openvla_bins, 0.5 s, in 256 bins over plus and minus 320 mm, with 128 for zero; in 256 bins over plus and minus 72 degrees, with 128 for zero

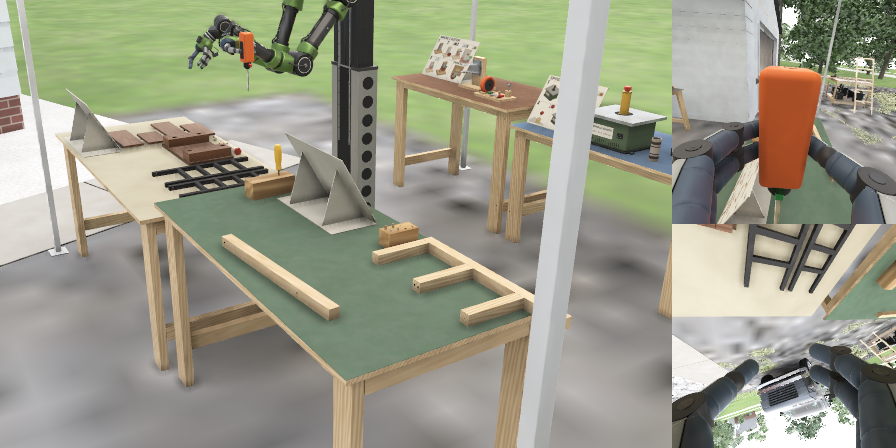R -645 -731 3397, -28 89 -36, 80 1 -59, 48, tips 0 -33 146, 12 32 147, -12 32 146. L -339 -652 2776, 58 41 -71, -81 23 -53, 35, tips 0 26 144, 12 -26 146, -12 -26 146. Base. Camera 1815, 0 -92 -38

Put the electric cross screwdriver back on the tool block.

129 128 127 128 128 128 97 128 128 128 128 128 128 128 128 128 129 129 127 128 128 128 41 128 128 128 128 128 128 128 128 128 128 128 128
